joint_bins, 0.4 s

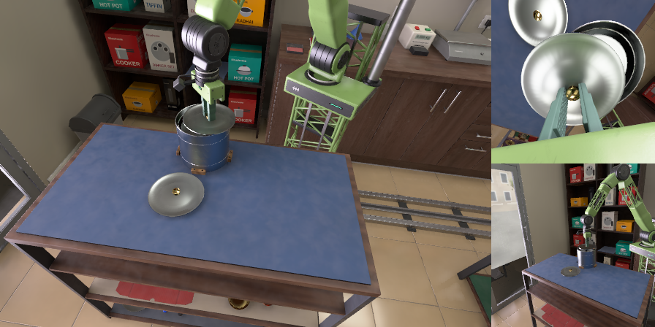R joints 7 30 116 0 34 10, 737 -85 1113, 0 0 -100, -30 -95 0, 20. Torso joints 755. Base. Camera 1205 392 1610, -57 -39 -72, -62 78 6

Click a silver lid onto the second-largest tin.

130 128 128 128 128 126 0 128 128 128 128
